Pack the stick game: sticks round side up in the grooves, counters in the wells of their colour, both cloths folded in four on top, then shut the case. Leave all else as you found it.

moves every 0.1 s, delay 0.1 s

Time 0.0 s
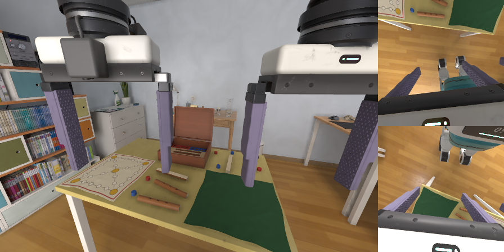C518 R541537297500600500400500505128e599488253 L476534302500600500600500495128e413486266 E503518

hold
B500500503
B500500511
B500500522
L499500500 B500500533
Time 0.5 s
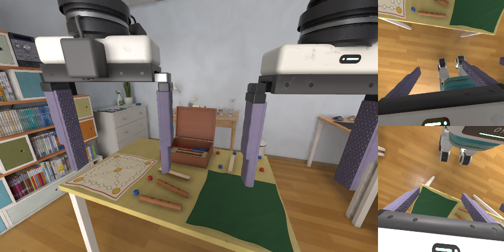C518 R541537297500600500400500505128e599488252 L476534302500600500600500495128e414486266 E503518

R499500500 B500500542
B500500551
B500500560
B500500566
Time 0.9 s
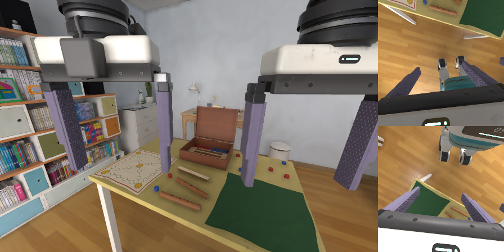C518 R541537297500600500400500505128e600488251 L476534302500600500600500495128e414486268 E503518

R499500501 L499500500 B500500571
B500500575
B500500578
B500500578
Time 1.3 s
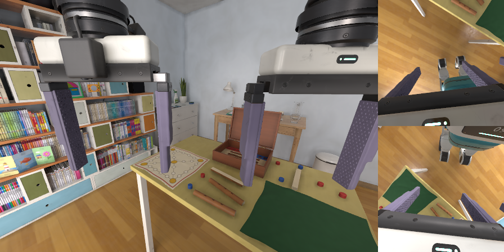C518 R540537297500600500400500505128e600488250 L475534302500600500600500495128e415487268 E503518

B500500577
B500500574
B500500570
B500500565
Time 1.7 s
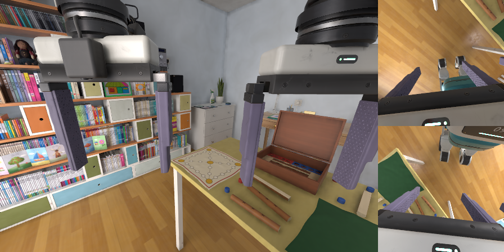C518 R540537297500600500400500505128e600488251 L475534302500600500600500495128e414487268 E503518

B500500558
B500500550
R501500499 B500500541
L501500500 B500500532
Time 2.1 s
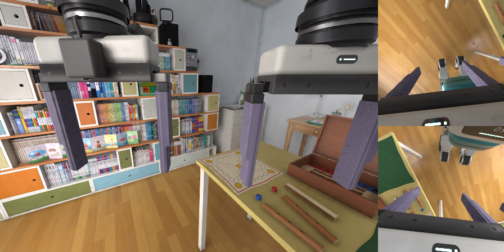C518 R540537297500600500400500505128e599488252 L475534302500600500600500495128e414487267 E503518

B500500521
B500500510
R501500500 L501500500 B504500502
B512500499
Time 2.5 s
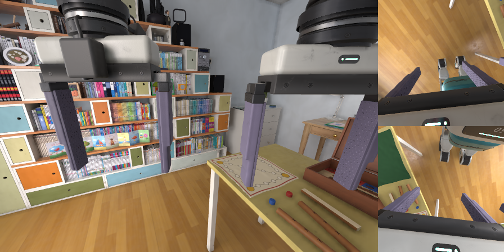C518 R541537297500600500400500505128e599488253 L476534302500600500600500495128e413487266 E503518

B523500499
B533500500
B543500500
B551500500
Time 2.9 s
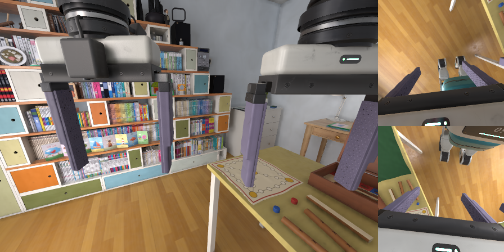C518 R541537297500600500400500505128e599488253 L476534302500600500600500495128e413487266 E503518

B557500499
B562500499
B565500499
B566500500
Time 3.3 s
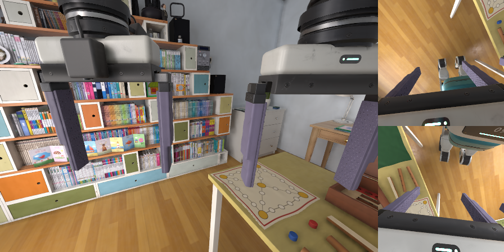C518 R541537297500600500400500505128e599488249 L476534302500600500600500495128e413487262 E503518

B566500500
B563500499
B559500499
B553500499
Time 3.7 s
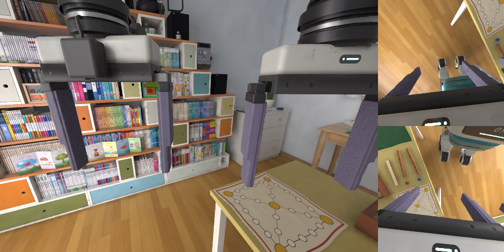C518 R541537297500600500400500505128e599488250 L476534302500600500600500495128e413486262 E503518

B546500500
B537500500
B527500500
B517500499
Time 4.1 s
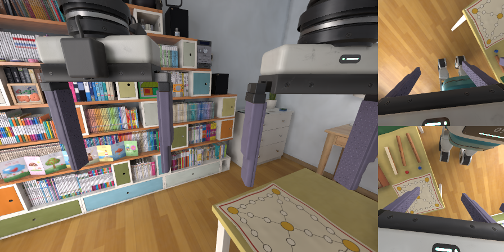C518 R541537297500600500400500505128e599488251 L476534302500600500600500495128e413486264 E503518

hold
B501500496
B499500488
B500500478
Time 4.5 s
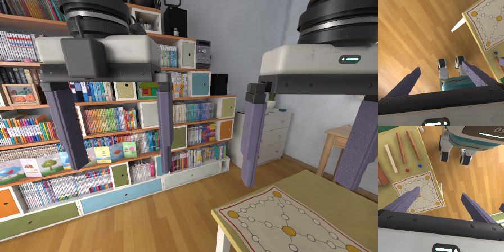C518 R541537297500600500400500505128e599488253 L476534302500600500600500495128e413487266 E503518

B500500469
R501500500 L501500500 B501500462
B501500454
B500500447
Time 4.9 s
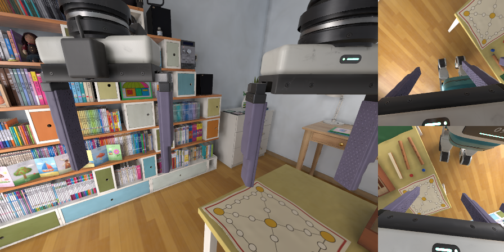C518 R541537297500600500400500505128e599488255 L476534302500600500600500495128e413487264 E503518

B500500440
B500500434
B500500429
R501500500 B500500426
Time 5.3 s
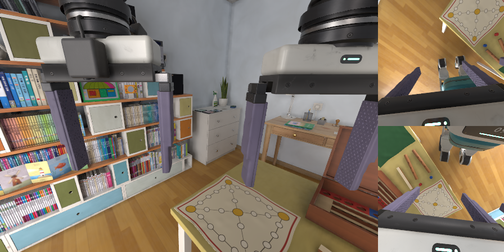C518 R541537297500600500400500505128e598488256 L476534302500600500600500495128e412486263 E503518

L501500500 B500500423
B500500421
B500500419
B500500419
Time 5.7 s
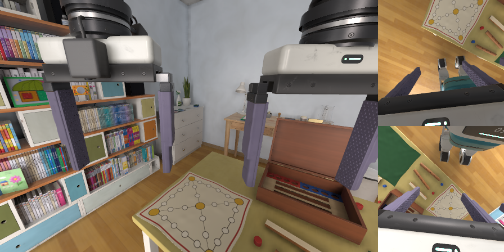C518 R541537297500600500400500505128e598488256 L476534302500600500600500495128e412486263 E503518

B500500420
B500500422
B500500425
B500500428
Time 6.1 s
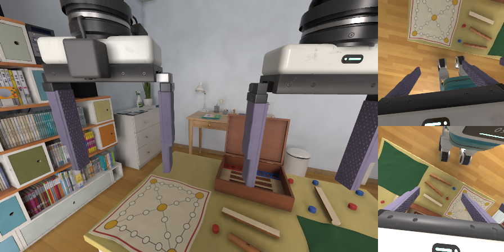C518 R541537297500600500400500505128e598488256 L476534302500600500600500495128e412486263 E503518

B500500433
B500500439
L499500500 B500500445
B500500452
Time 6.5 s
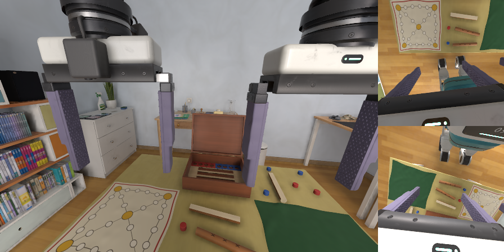C518 R541537297500600500400500505128e599488253 L476534302500600500600500495128e414486266 E503518

R499500500 B500500460
B500500468
B500500476
B500500485
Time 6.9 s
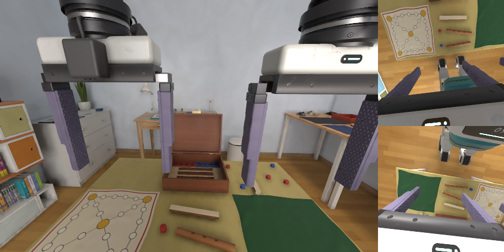C518 R541537297500600500400500505128e599488254 L476534302500600500600500495128e413486265 E503518

R499500500 L499500500 B500500493
hold
hold
hold
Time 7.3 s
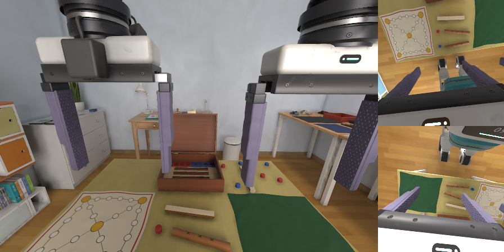C518 R541537297500600500400500505128e599488253 L476534302500600500600500495128e413487266 E503518

hold
E499507
E497529
E494559
E492582
